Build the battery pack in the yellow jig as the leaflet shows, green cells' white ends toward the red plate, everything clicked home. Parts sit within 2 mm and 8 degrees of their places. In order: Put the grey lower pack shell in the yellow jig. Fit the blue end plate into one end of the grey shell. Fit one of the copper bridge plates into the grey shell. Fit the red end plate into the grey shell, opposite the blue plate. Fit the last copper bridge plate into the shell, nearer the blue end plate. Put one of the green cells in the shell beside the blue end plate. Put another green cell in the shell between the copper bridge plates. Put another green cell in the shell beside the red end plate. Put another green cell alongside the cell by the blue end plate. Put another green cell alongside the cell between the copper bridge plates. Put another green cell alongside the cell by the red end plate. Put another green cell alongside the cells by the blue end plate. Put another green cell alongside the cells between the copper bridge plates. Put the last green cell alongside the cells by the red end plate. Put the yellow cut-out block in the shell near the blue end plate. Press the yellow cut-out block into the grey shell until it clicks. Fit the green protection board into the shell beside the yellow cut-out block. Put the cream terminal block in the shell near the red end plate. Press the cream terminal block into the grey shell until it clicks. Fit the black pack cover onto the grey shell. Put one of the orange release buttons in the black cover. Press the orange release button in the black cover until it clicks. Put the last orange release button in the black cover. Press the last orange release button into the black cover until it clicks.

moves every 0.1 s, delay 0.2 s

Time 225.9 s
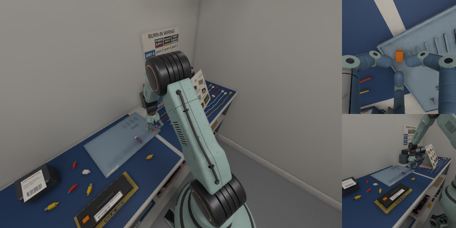C545 R469667375500600500401500513025t500480633i518510633m483510633e498542323

R500510499
R500506500
hold
hold
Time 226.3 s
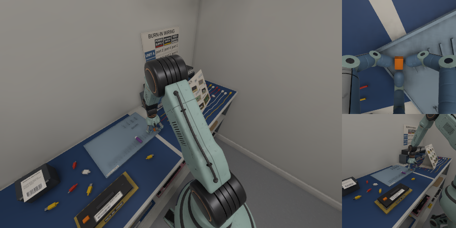C545 R469672375500600500401500513025t500480633i518510633m483510633e496545325

Rt500506499i496498500m505497499
hold
R500502500t500505500
Rt500504500i496498501m504497500
Rt500500499i499500500m501499499
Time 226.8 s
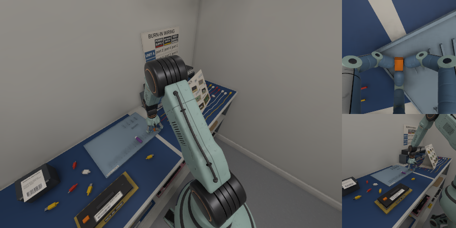C545 R469673375500600500401500513017t500484632i515509632m486508632e496545325

Rt500502498i496498498m504498497
Rt500502497
hold
hold
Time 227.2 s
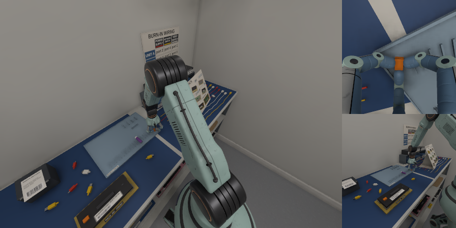C545 R469673375500600500401500513015t500484633i514508632m487507632e496545325

Rm502499499
Ri497497498
hold
hold
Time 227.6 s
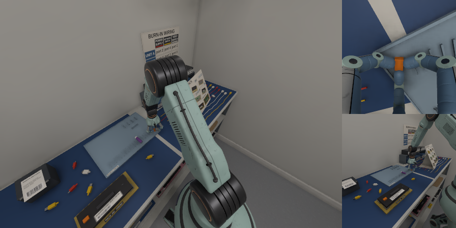C545 R469673375500600500401500513015t500484632i514508631m488507631e496545326

R500494500
R500486500
R499478498500501500500
R497475492500502500500
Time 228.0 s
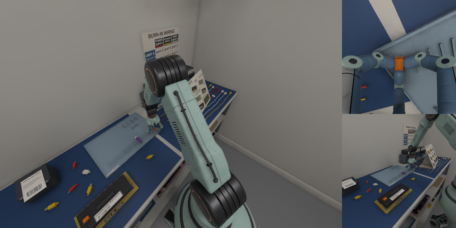C545 R469670375500600500401500513015t500484632i514508632m488507631e497543324

R492477475500507500500
R487481458500513500500
R483487448499518500500
R481491442499522501500
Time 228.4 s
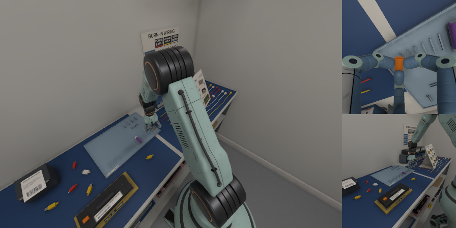C545 R467661367500600500402500521015t500484632i514508632m488507631e499537318

R481495439498523501500
R481497438498524501500
R480499439498524501500
R480500439498523501500t500503498i498496498
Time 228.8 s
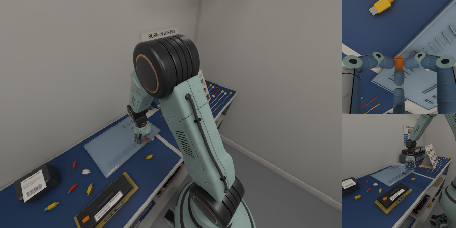C545 R459658341499600500414500551015t500484632i514508632m488507631e498529304

R481500438498523501500
R481501437497524501500
R480502439497524502500
R481504440497523501500m501498500
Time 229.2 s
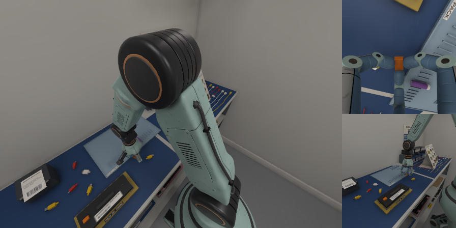C545 R451658314498600499437500578015t500484632i514508632m488507631e497525292

R483505447498517501500
R487507457498510501500
R492509474498505501500
R496509488
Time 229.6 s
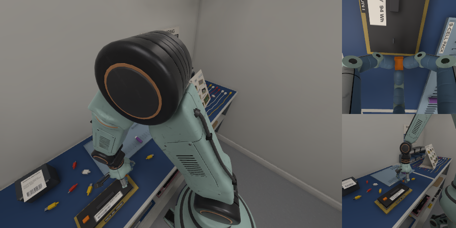C545 R444659290497600498462501593015t500484632i514507632m488507632e494524284

R498506496
hold
hold
hold
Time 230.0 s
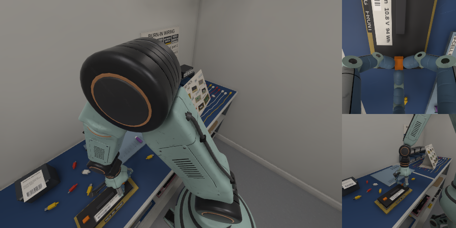C545 R442662285496600497465502594015t500484632i514507632m488507632e490526282

R500504501501502498500
R500508501501504497500
R499508500501503498500
R500506500
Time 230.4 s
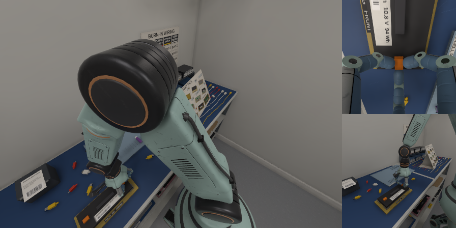C545 R442663285498600497467502594015t500484632i514507632m488507632e489527282

R500503500
hold
hold
Rt500502499i498498499m500499500
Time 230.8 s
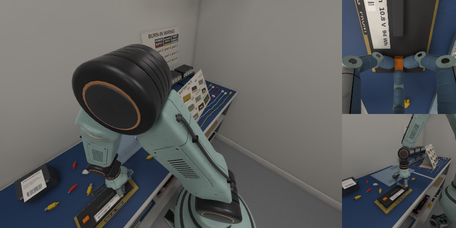C545 R442665285499600498469501595015t500484632i515507632m488507632e487528282

Rt500501500i499500500m501500500
Rt500498500i502501500m498501500
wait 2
Ri500500501m497502500
R500497500
R500492500i500501500
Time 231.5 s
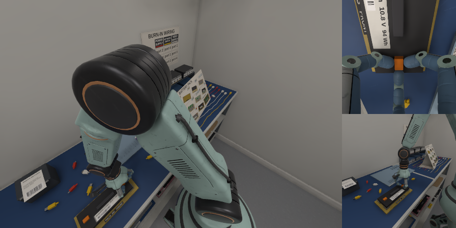C545 R442665285499600498469501595018t500482632i516508632m487507632e486528282

R496490496i500501500
R490494488501498499500t500500501m500500501
R489501487502498499500
R493505493
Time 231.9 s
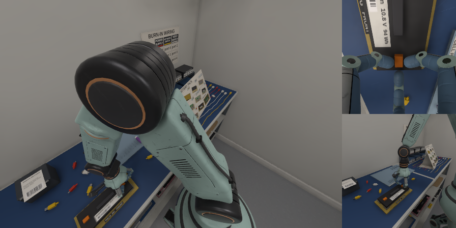C545 R442663285499600498469501595020t500482632i516509632m484509632e488527281

R498507499
R500509500
R500509500m499501501
R500507499
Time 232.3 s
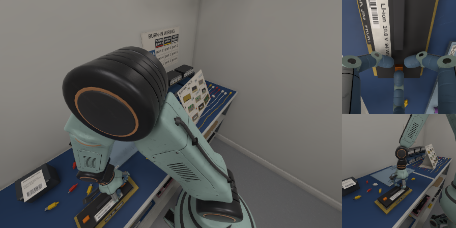C545 R439664282500600500467500594020t500482633i516509632m485509632e485528280

R499503499m497502504
R499498499m497502506
R499493499m497502506
R500490500
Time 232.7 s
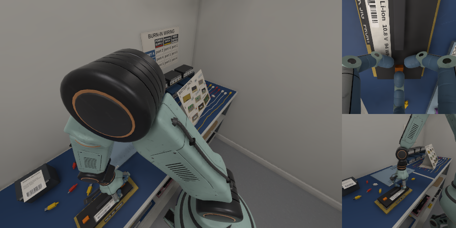C545 R439665282500600500467500594019t500482633i516509632m486509629e484529280

R500491500m499500501
R500495500m501499498
R500499500
hold
